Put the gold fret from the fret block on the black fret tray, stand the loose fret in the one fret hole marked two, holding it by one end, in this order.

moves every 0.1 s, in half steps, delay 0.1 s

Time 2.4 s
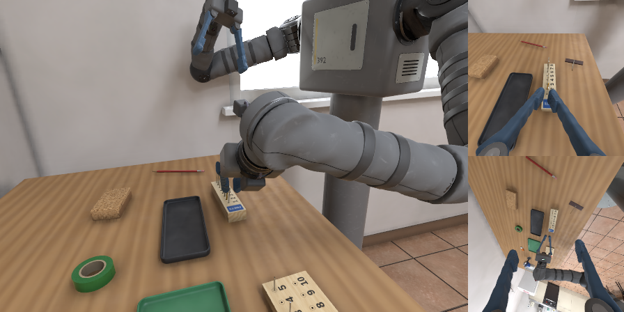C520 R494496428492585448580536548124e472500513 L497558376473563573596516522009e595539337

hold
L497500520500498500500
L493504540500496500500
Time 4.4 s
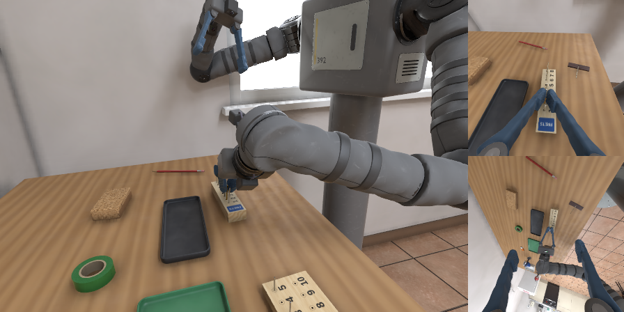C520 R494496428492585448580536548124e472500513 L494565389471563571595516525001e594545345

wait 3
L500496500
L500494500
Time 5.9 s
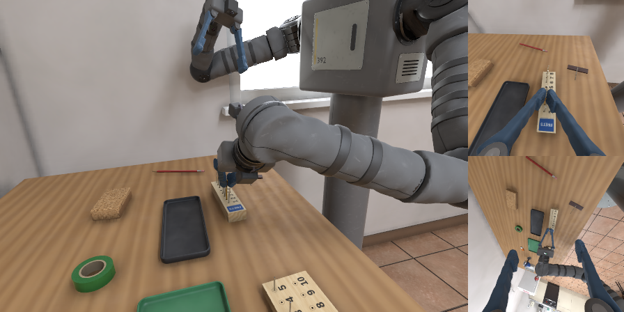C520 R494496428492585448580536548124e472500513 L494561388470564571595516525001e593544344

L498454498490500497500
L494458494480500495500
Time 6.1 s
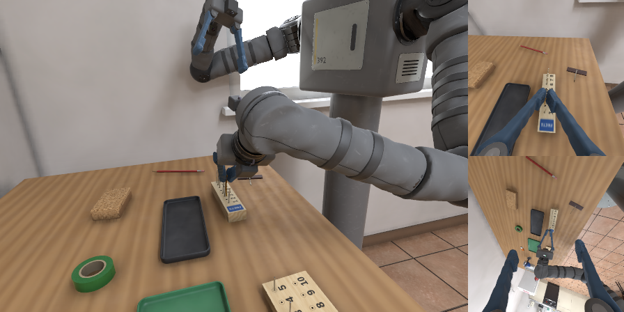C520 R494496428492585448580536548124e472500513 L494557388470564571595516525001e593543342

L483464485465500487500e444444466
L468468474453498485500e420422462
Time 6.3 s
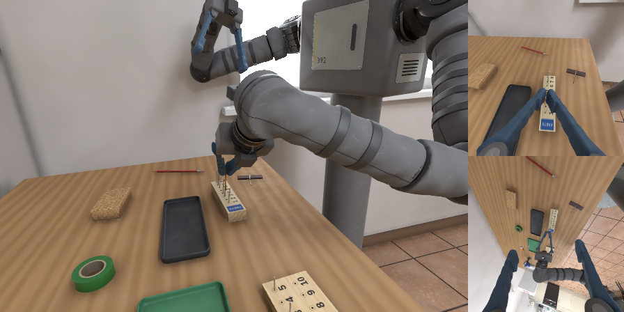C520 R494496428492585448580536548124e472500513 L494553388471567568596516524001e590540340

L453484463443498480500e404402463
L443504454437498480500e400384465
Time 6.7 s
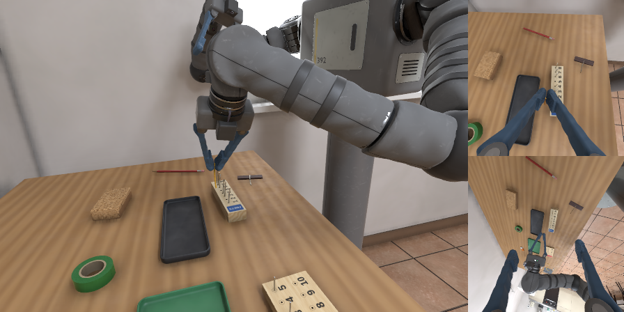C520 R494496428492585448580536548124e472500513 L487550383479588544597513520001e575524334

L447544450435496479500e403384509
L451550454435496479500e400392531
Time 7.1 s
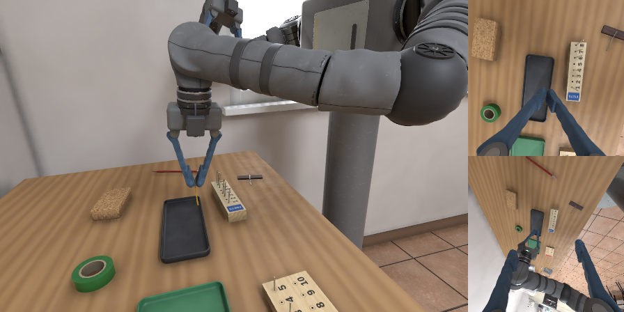C520 R494496428492585448580536548124e472500513 L477558374491599506598508518001e558504335

L468558466439498480500e408436586
L476554474447498482500e419452591
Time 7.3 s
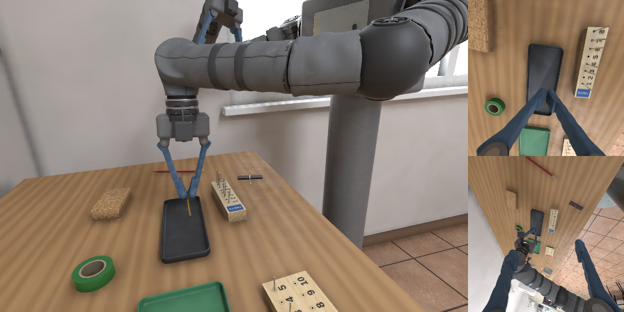C520 R494496428492585449580536548124e472500513 L474563371498599487598504517001e549496341

L487542483459500487500e440472578
L495534492472500492500e462486559
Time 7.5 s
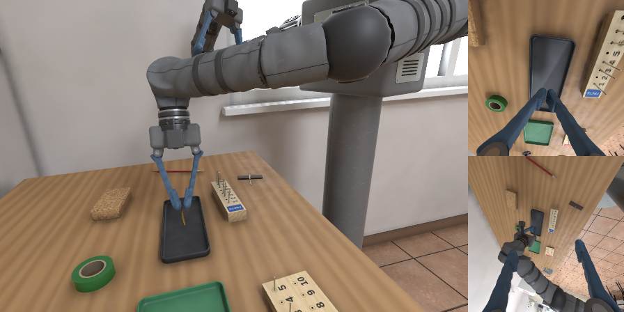C520 R494496428492585449580536548124e472500513 L471568368504595470598501517001e541491349

L498528498484500495500e480498535
L500530500e490506521
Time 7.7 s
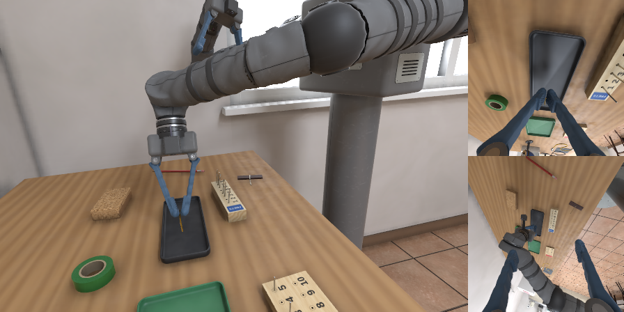C520 R494496428492585448580536548124e472500513 L470571367507592460598500517001e537490355

L500526502e495506512
L500520500e498502504
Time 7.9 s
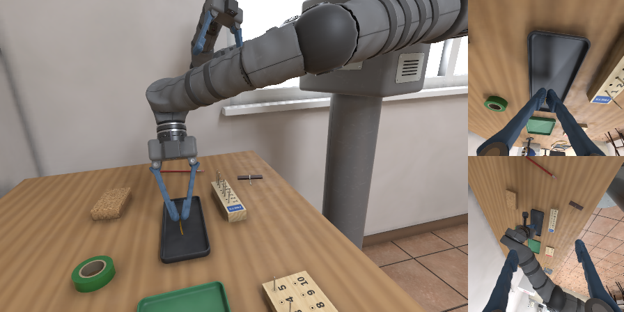C520 R494496428492585448580536548124e472500513 L470573367508590457598500518001e536490358

hold
hold
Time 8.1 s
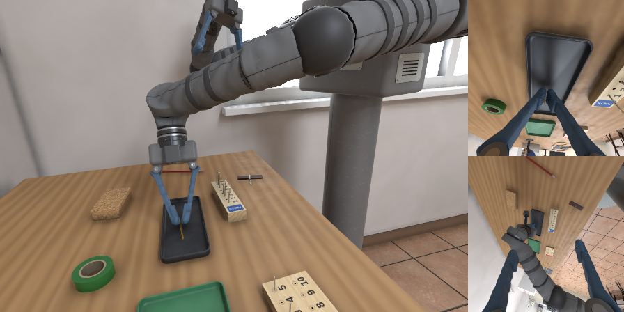C520 R494496428492585448580536548124e472500513 L470575367508590457598500518001e536490358

hold
L502500500500500500510
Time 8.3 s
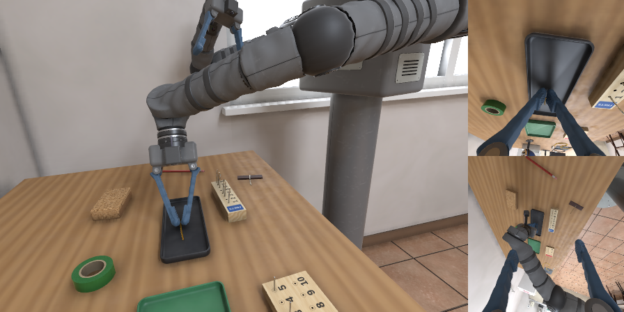C520 R494496428492585448580536548124e472500513 L470576367508590458598500518001e536490358

L500500500500500500504
hold
hold
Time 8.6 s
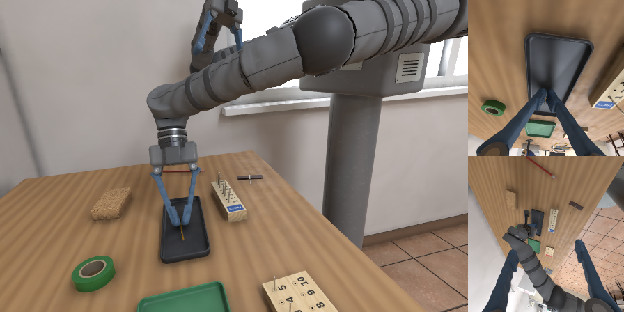C520 R494496428492585448580536548124e472500513 L470576367508590458598500518003e536490358

hold
hold
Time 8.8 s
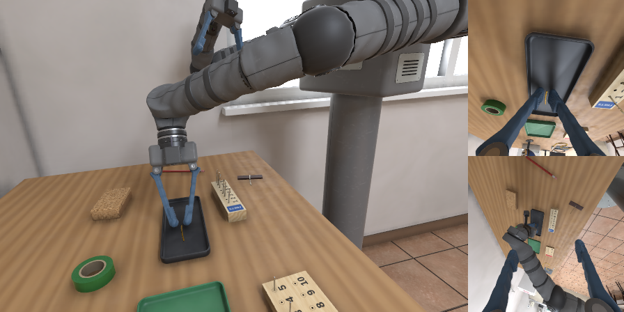C520 R494496428492585448580536548124e472500513 L470576367508590458598500518010e536490358

hold
R500500500500500500460 L502484504510500501500
R500500500500500500460 L506462506522502502500
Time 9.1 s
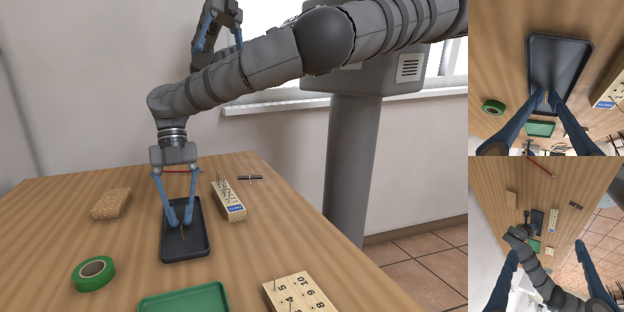C520 R494496428492585448580536548124e472500513 L470576367508590458598500518010e536490358

R500500500500500500460 L513434515536502501500
L524418526548504501500
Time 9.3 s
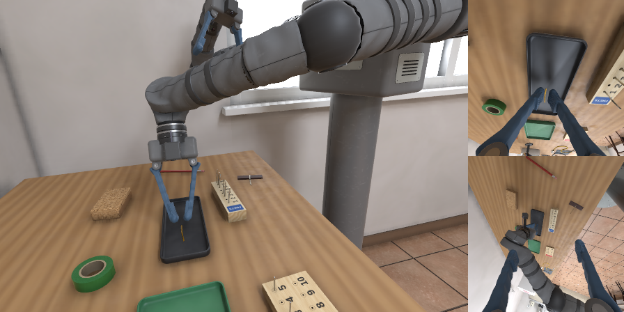C520 R494496428492585448580536548124e472500513 L471572368507593464599499517010e537489356

R500500500500500500460 L541412545556504502500
R500500500500500500460 L558416558560506502500
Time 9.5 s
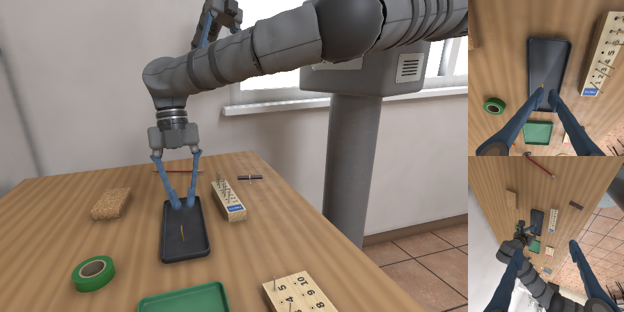C520 R494496429492585448580536548087e472500514 L473565370506597478599497515010e540485349

R500500500500500500460 L573432571562506502500
R500500500500500500460 L581448580564506503500
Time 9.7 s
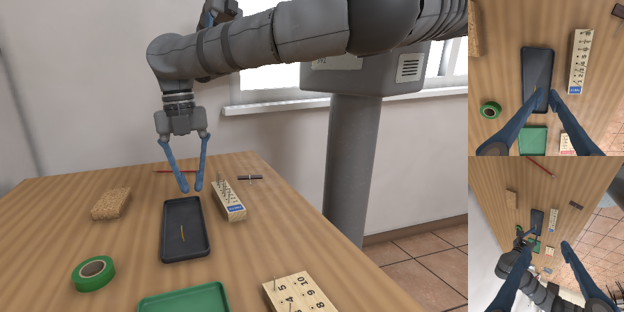C520 R494496428492585448580536548053e472500514 L478558376505600496599495513010e546484341

R500500500500500500460 L588470584564504503500e593568432
R500500500500500500474 L592486587566504505500
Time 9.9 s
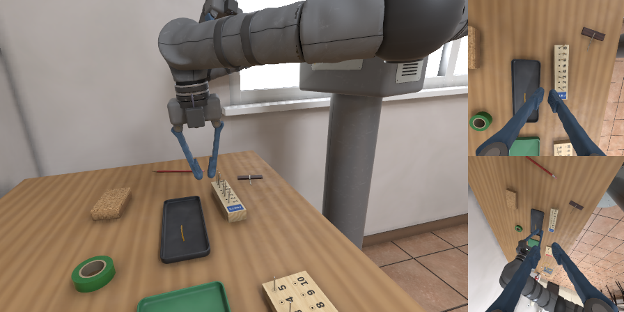C520 R494496428492585448580536548019e472500514 L485553382504599514599494510010e553486333

R500500500 L592508587566504505500
L588526582566504507500
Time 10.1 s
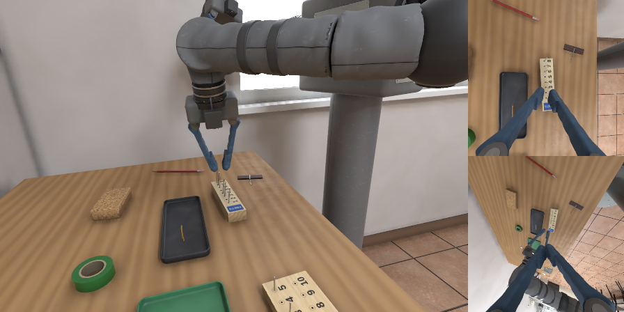C520 R494496429492585448580536547000e472500514 L493552390503594533600495507010e562493328

L579548576564504506500
L569566567564504508500
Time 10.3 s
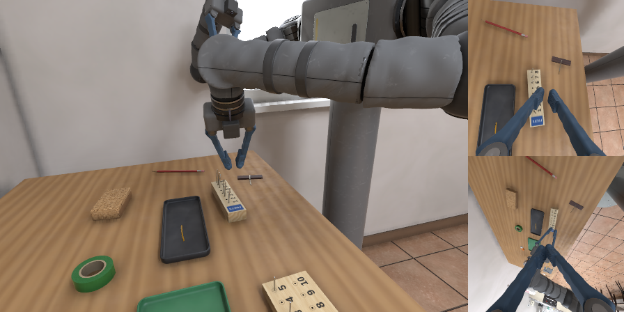C520 R494496428492585448580536548000e472501514 L501555397502587550600495505010e571502325

L552578552560504508500
L536580537554502508500
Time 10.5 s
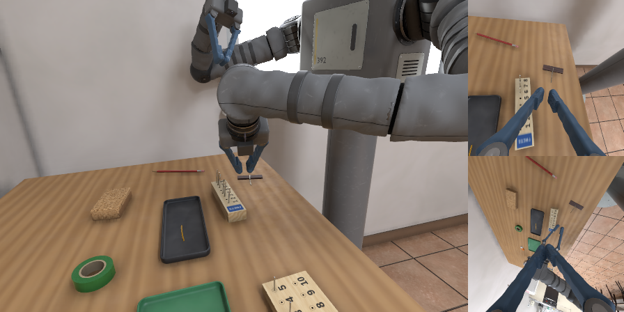C520 R494496428492585448580536547000e472500514 L507561403501576565600497503010e580512324

L519568521540500507500
L507550511528500506500
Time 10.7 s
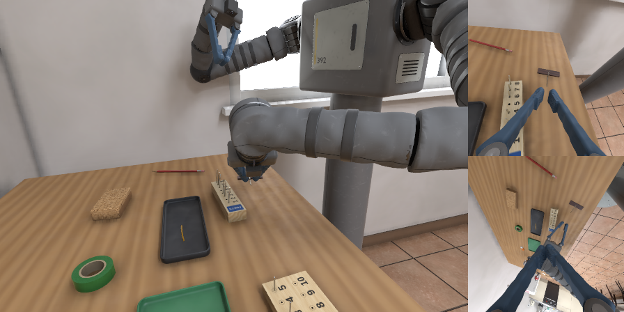C520 R494496428492585448580536548000e472500514 L510568406500565576600498502010e587520325

L504528504516500503500
hold
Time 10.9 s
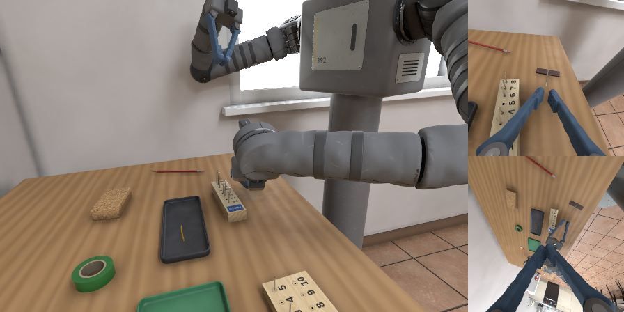C520 R494496428492585448580536548000e472500514 L510572406499559581600500502010e590525327

hold
hold
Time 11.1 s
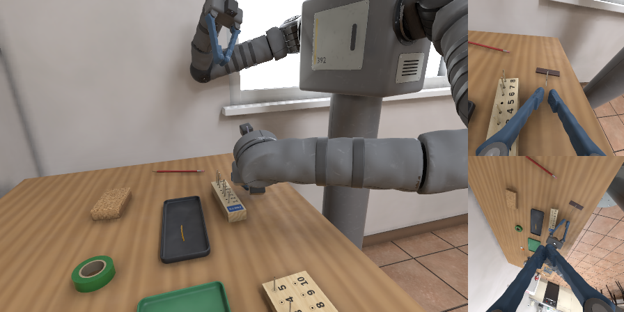C520 R494496428492585448580536548000e472500514 L511573407499557582600500502010e591526328

hold
R500502498502500502500
R503504492502496504500
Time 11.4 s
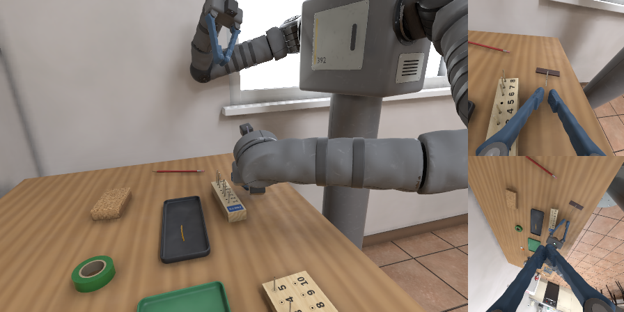C520 R494496428492585448580536548000e472500514 L511573407499557582600500502010e591526328

R507510484504492506500
R510516477503486508500e497486492
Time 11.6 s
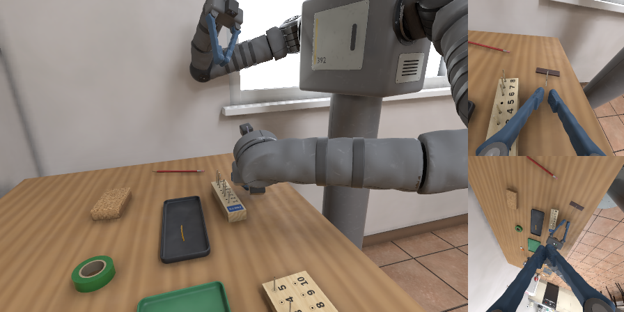C520 R494496428492585449579537549000e472500513 L511573407499557582600500502010e591526328

R514524469505482512500e495480492
R517532461507478517500e493474489
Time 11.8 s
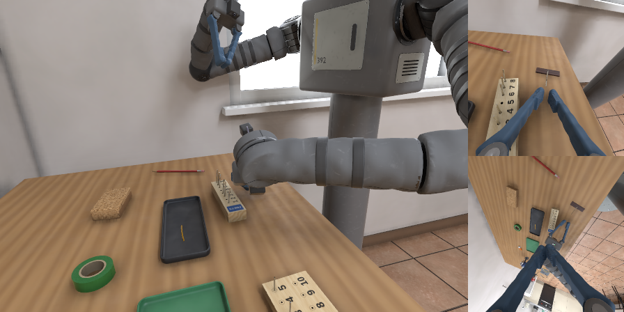C520 R495498425491586450576539553000e471499512 L511573407499557582600500502010e591526328

R521540455509472519500e491470483
R527550452509468519500e491468481
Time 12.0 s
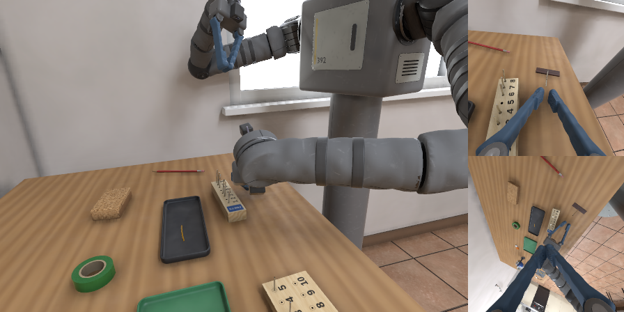C520 R496501422490587451570541559000e471497511 L511573407499557582600500502010e591526328

R531560452511464519500e493464483
R535570456511462519500e493462483
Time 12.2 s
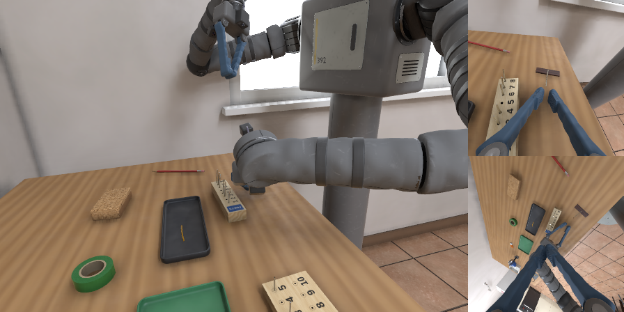C520 R499505418490588453561543567000e470494509 L511573407499557582600500502010e591526328

R537580460513460519500e493458483
R538588469513460517500e493456483
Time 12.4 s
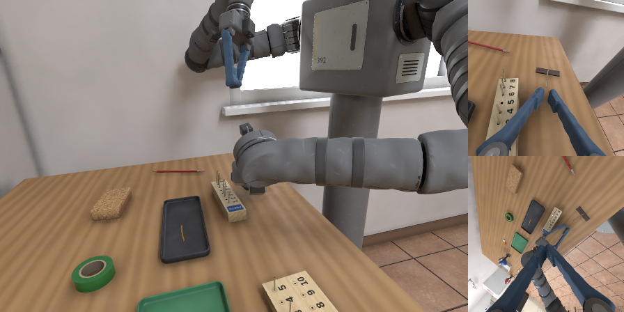C520 R502512414490589455550543575000e469490508 L511573407499557582600500502010e591526328

R538596479513460513500e495454486
R535602488515462511500e497454488
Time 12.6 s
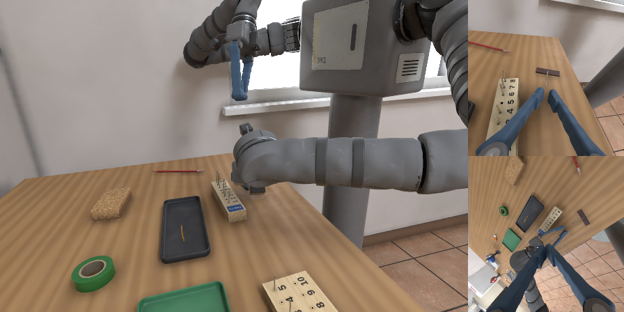C520 R505519411490590458538542582000e468486506 L511573407499557582600500502010e591526328

R530606502515462509500e497454490
R525606514516466505500e499452492
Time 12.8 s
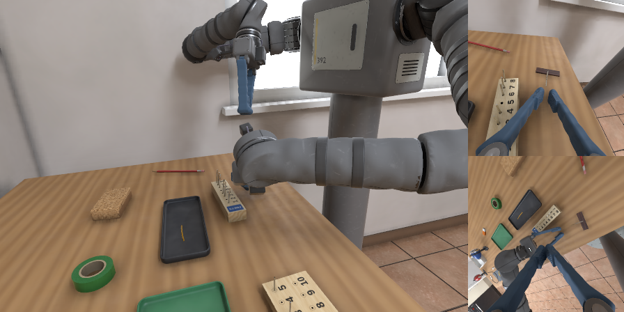C520 R508529410492592462527539588000e468482504 L511573407499557582600500502010e591526328

R518604525516470503500e498454496
R512598535516474501500e500454496
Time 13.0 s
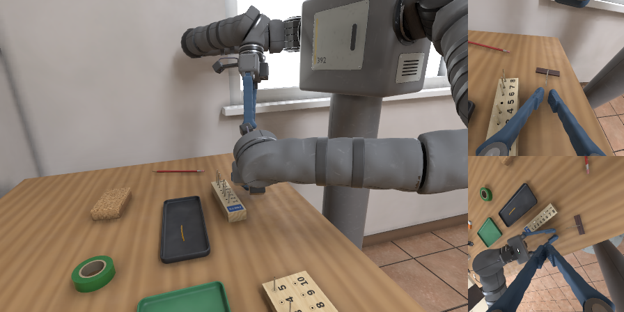C520 R510538411494594465517535592000e468478503 L511573407499557582600500502010e591526328

R507592541516476499500e500458498
R501582544514480499500e502460498
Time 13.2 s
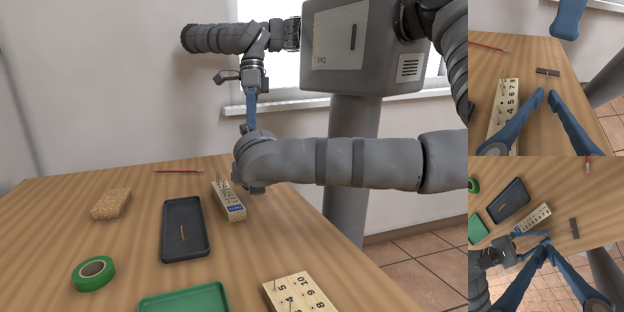C520 R511547414495595469510531595000e468474502 L511573407499557582600500502010e591526328

R499572546512484499500e502464500
R497560544510488499500e502468500
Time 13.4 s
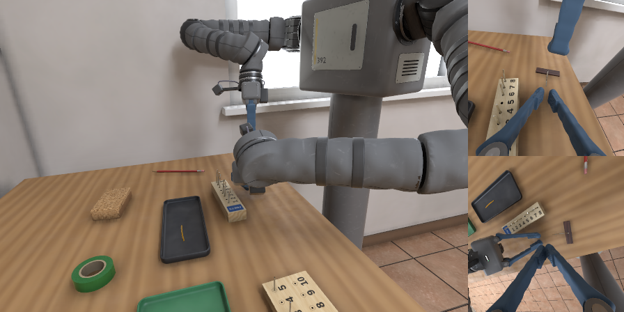C520 R511554418498596473504527596000e468470502 L511573407499557582600500502010e591526328

R495548540510492497500e502474500
R494536532508494499500e502478500
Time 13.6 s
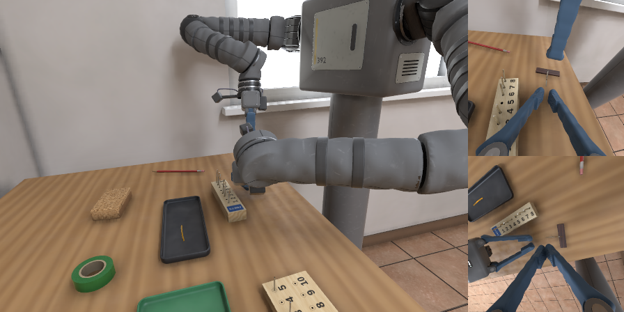C520 R511559422499597476500524597000e468467502 L511573407499557582600500502010e591526328

R494524522506496498500e502484500
R497514514e502490500
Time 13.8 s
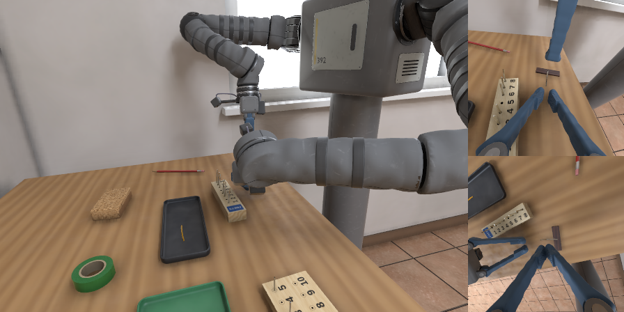C520 R510562424500598478499522598000e468465502 L511573407499557582600500502010e591526328

hold
hold
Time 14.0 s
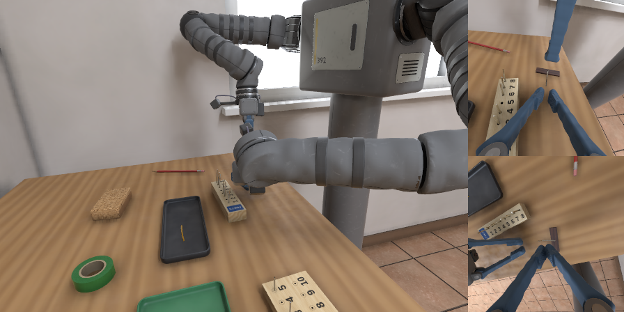C520 R510564425500598479498521598000e468464502 L511573407499557582600500502010e591526328

hold
R500520500
R502542500
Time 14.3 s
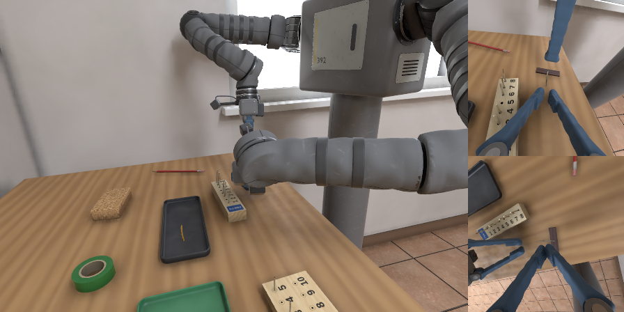C520 R510564426500598479498521598000e468464502 L511573407499557582600500502010e591526328

R504560502500502500500
R502560502
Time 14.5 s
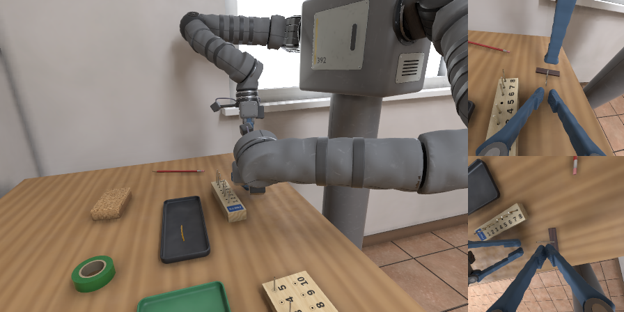C520 R510567426500598479499521598000e468466502 L511573407499557582600500502010e591526328

R502546502
R498528500
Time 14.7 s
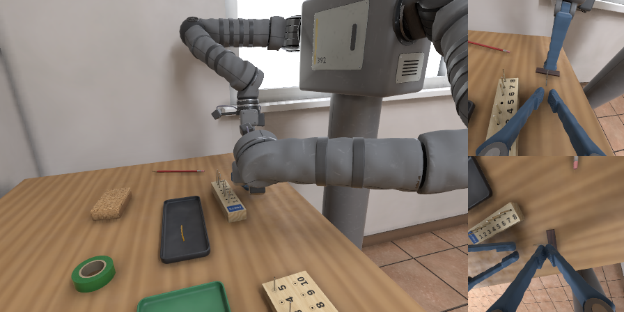C520 R511572426500598480499520598000e468470500 L511573407499557582600500502010e591526328

R496514500
R496508500
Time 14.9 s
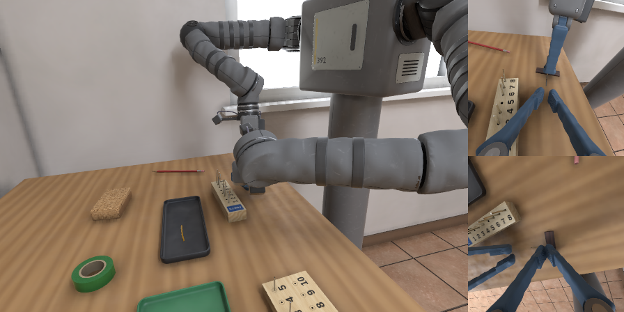C520 R511575426500598479499521598000e468473500 L511573407499557582600500502010e591526328

R498506500
R498506500
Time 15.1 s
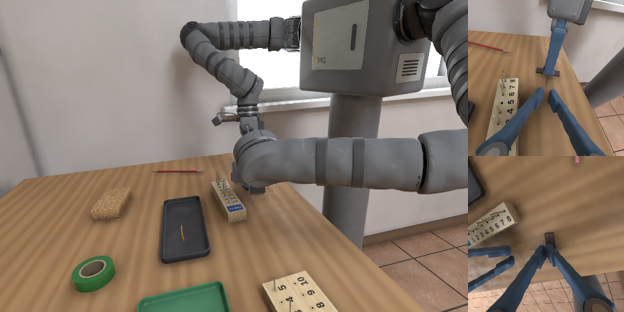C520 R510576426500598479499521598000e468473500 L511573407499557582600500502010e591526328

hold
hold
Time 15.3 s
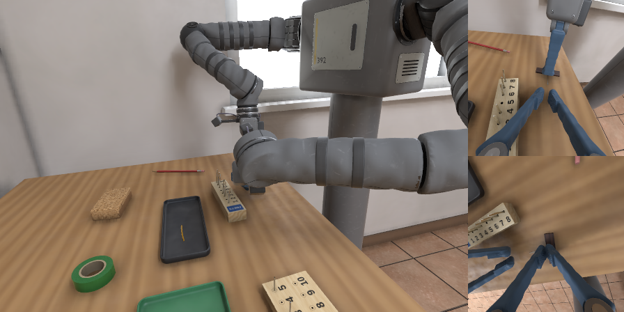C520 R510576426500598479499521598000e468473500 L511573407499557582600500502010e591526328

hold
hold
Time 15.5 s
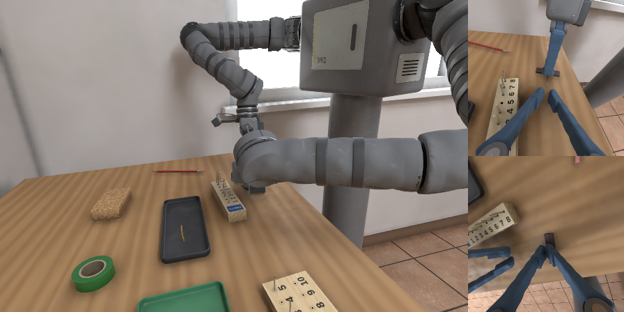C520 R510576426500598479499521598000e468473500 L511573407499557582600500502010e591526328

L501504516500494500500
L502508532500488500500
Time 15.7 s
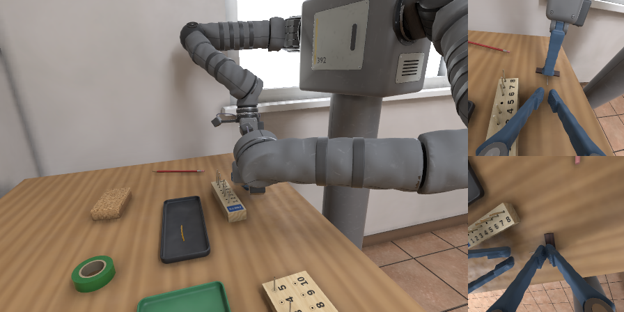C520 R510576426500598479499521598000e468473500 L511573407499557582600500502010e591526328

L505510546500484500500
L505510548500484500500
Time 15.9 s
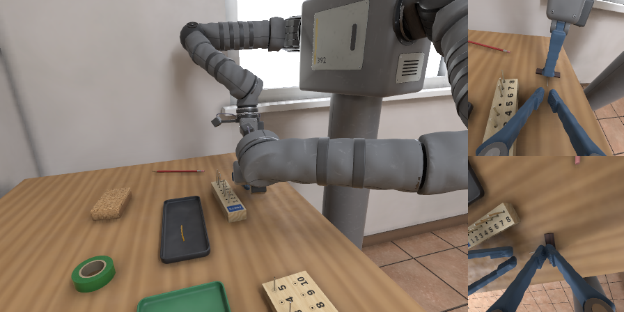C520 R510576426500598479499521598000e468473500 L511573409496557582600500504010e592527328

L501508542
L499506536
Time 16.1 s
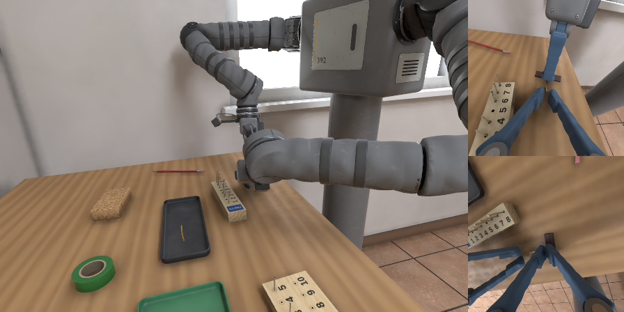C520 R510576426500598479499521598000e468473500 L511574413492557582600500509010e594529329

L498506526
L499506520
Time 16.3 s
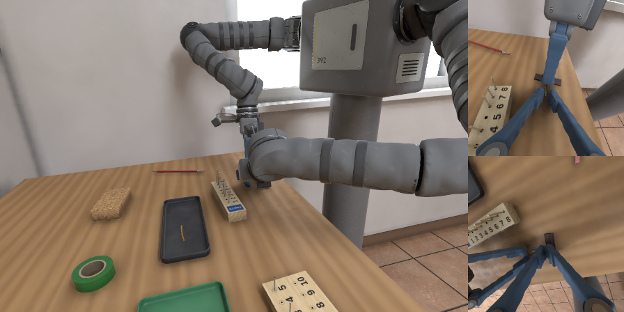C520 R510576426500598479499521598000e468473500 L511575416491557581599500511010e594531330

L499506510
L500506506
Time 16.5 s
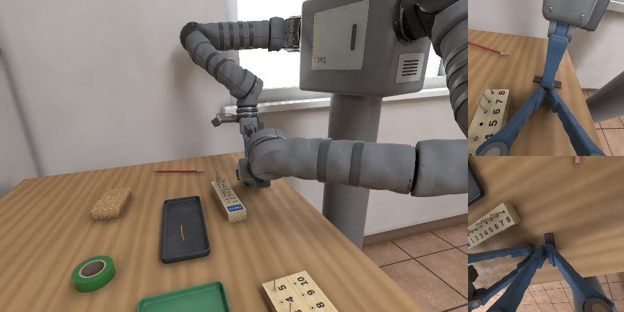C520 R510576426500598479499521598000e468473500 L511575418491557581599500511010e593532331

hold
hold
